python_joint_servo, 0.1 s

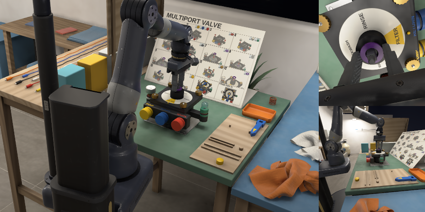R joints 11 25 86 0 69 93, 481 -84 152, 0 0 -100, -97 25 1, 37. Torso joints 479. Base. Camera -966 -470 870, 84 27 -48, 32 -95 4
arm.servo_j([0.199, 0.439, 1.506, 0.002, 1.201, 1.620])
arm.gripper.move(0.037)
torso.move(0.479)
base.move(0.000, 0.000, 0.000)

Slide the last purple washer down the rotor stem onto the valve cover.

arm.servo_j([0.201, 0.446, 1.511, 0.003, 1.187, 1.618])
arm.gripper.move(0.033)
